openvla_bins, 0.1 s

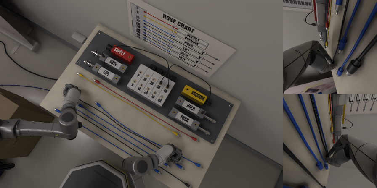R 172 309 1029, 68 51 52, 52 -84 16, 0, tips 17 39 134, 17 62 135, 7 47 79, -11 43 70. L -381 -15 1106, -65 -27 71, -52 84 -16, 0, tips 16 -38 134, 17 -61 135, 7 -47 77, -11 -43 69. Base. Camera 1087, 0 -23 -97

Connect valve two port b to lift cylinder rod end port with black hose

127 127 123 128 128 128 0 127 126 129 127 130 130 128 128 128 128 128 127 128 127 123 128 128 128 0 127 132 130 127 123 131 128 128 127 128 128 127 128 128 128
